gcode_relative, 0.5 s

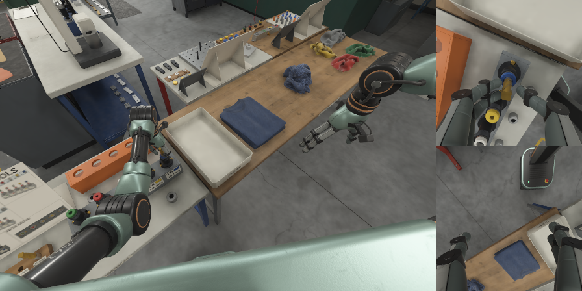R 394 -396 420, 0 0 -100, 0 100 0, 126, tips 0 -75 146, 12 74 147, -12 74 147. L 593 168 197, 3 2 -100, -63 -77 -3, 24, tips 0 21 145, 12 -20 146, -12 -20 147. Base. Camera 126 -13 875, 56 -9 -82, -16 -99 0

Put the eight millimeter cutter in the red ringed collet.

T2 G91 G1 X-12.2 Y22.9 Z58.9 A-0.1 B0.5 C-1.4 S10.8
T2 M100 (thumb) 0.0 -3.8 -1.0
T2 M100 (index) 0.0 2.9 -0.9
T2 M100 (middle) 0.0 3.3 -0.7
